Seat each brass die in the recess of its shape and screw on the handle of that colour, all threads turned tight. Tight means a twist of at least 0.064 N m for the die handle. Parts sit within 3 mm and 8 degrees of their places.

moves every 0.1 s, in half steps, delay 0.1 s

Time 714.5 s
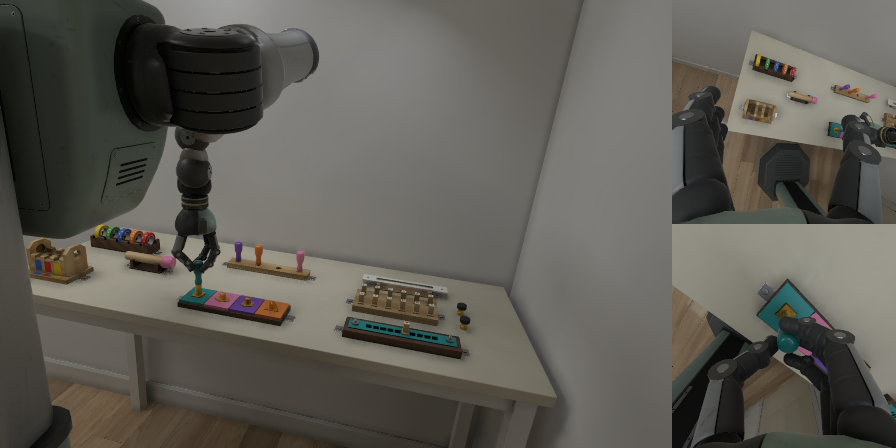C518 R420605466500600500586500552016t500487643i523504643m500521647r477505643e476483458 L316522478525577559596475493126t500576645i523426647m500426647r477426647e266464366

R498498500500612502500
R498498500500614500500
R498498502500612500500
R498500502500610502500e508526501
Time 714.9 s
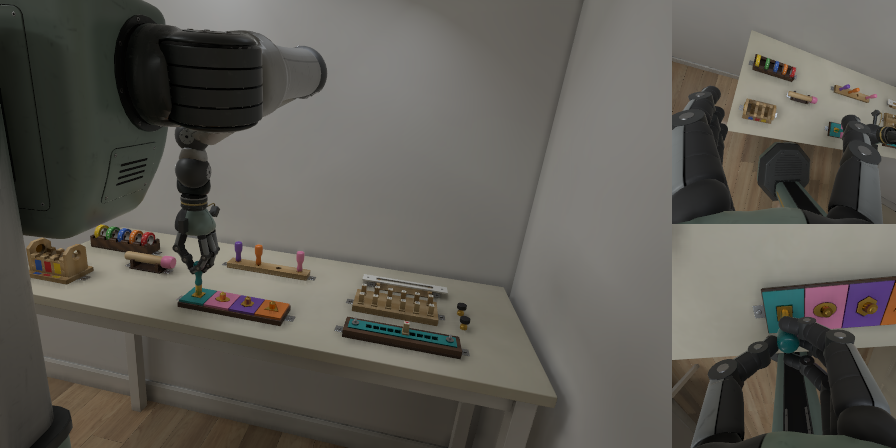C518 R420605467500600500595500470016t500487643i523504643m500521647r477505643e480490458 L316522478525577559596475493126t500576645i523426647m500426647r477426647e266464366

R500500500500610502500
R502498502500612502500
R502500502500614502500
R502498502500614500500e508524499 Le502500504
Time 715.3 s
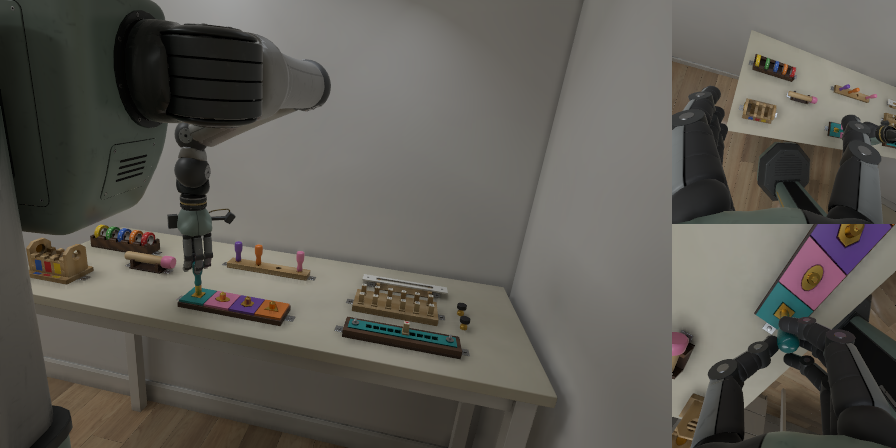C518 R419605467500600500543500410016t500487643i523504643m500521647r477505643e483496458 L316522478525577559596475493126t500576645i523426647m500426647r477426647e266463366

R504498500500612500500
R504498500500612500500
R504498502500612502500
R504500500502614502500e504510498
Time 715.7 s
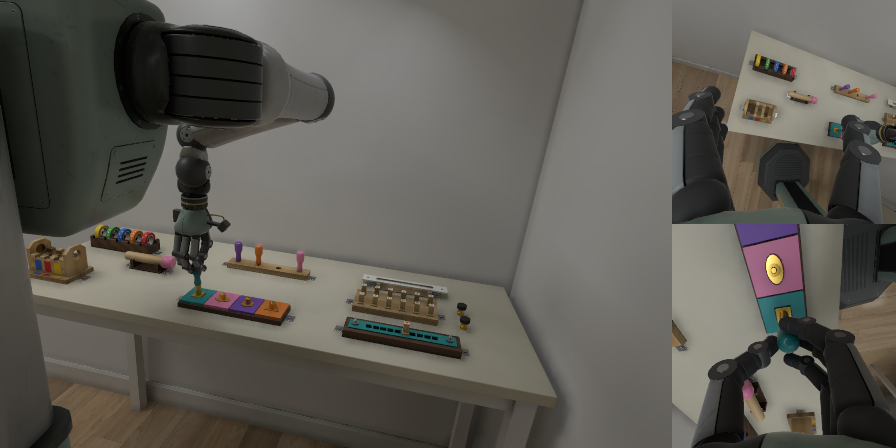C518 R419605468500600500461500408016t500487643i523504643m500521647r477505643e485502457 L316522478525577559596475493126t500576645i523426647m500426647r477426647e266463366

R506500498500610500500t500510496m500481493e496496502
R506498498500612500500e496498502
R504498498500612502500e502492500
R504498498500612502500
